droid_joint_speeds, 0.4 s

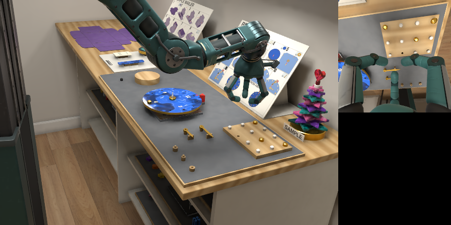R joints -15 33 69 32 -77 127, 568 187 972, -1 1 -100, -38 -92 -1, 33, tips 0 -25 137, 21 12 137, -21 12 136. Torso joints 817. Base. Camera 117 -837 1467, 18 88 -45, 98 -18 4

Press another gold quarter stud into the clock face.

[0.30, 0.16, -0.30, 0.01, 0.10, -0.06, 0.78, 0.000, 0.000, 0.000, 0.000, 0.000, 0.000, 0.000, 0.000, 0.000, 0.000, 0.000, 0.000, 0.000]
